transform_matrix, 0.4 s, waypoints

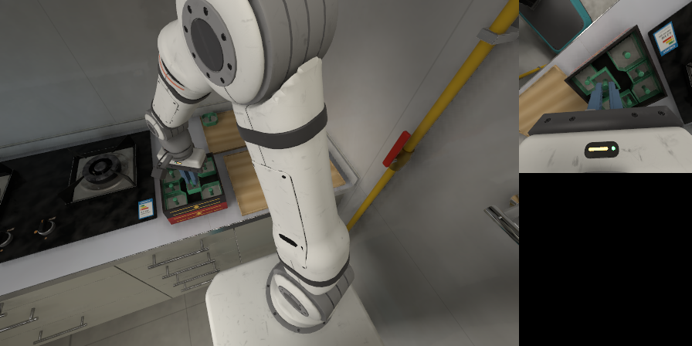R 427 188 134, 1 0 -100, 50 87 1, 11. Base. Camera -7 126 688, 57 -19 -80, -32 -95 0
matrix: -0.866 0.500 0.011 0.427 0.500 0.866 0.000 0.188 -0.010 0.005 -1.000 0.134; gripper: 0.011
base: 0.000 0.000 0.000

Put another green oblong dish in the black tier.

matrix: -0.866 0.500 0.006 0.408 0.500 0.866 0.004 0.199 -0.003 0.006 -1.000 0.127; gripper: 0.006
